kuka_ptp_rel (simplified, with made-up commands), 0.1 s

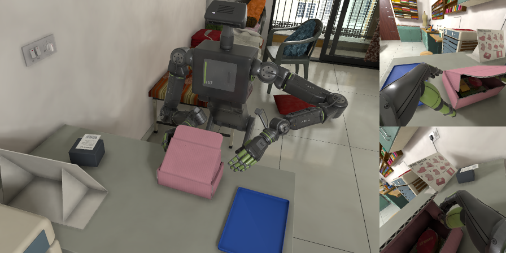R joints 12 10 -51 119 -52 -91 129, 470 -76 875, 85 26 -45, 33 -94 9, 0, tips 15 42 123, 23 57 125, 7 54 125, -10 43 56, -22 42 51. L joints 24 76 -40 126 51 -25 72, 443 196 907, 16 -67 -72, -98 -4 -18, 96, tips 15 12 123, 21 -104 125, 4 -106 125, -12 -105 122, -28 -101 104. Torso joints 366. Base. Camera 1437 395 1703, -78 -31 -55, -39 92 3

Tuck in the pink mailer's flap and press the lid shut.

L: PTP_REL {A1 4.89, A2 -2.12, A3 0.21, A4 1.63, A5 -0.36, A6 -8.02, A7 -2.28}
L: SET_thumb({thumb_x 0.0, thumb_y -2.3, thumb_z 1.0})
L: SET_ring({ring_x 0.0, ring_y 2.5, ring_z 0.7})
L: SET_little({little_x 0.6, little_y 1.5, little_z 0.9})
